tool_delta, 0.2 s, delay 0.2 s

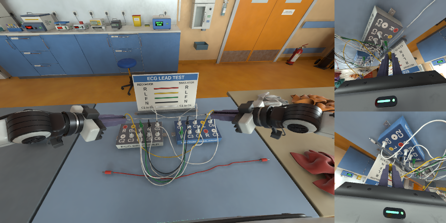R 219 378 347, -47 63 62, -71 14 -69, 11. L -198 374 316, 44 64 63, -73 -15 66, 11. Base. Head -4 46. Camera 537, 0 72 70, 100 0 0

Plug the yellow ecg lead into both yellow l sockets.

R483489525511488519489 L484516524491487484489 B500500500
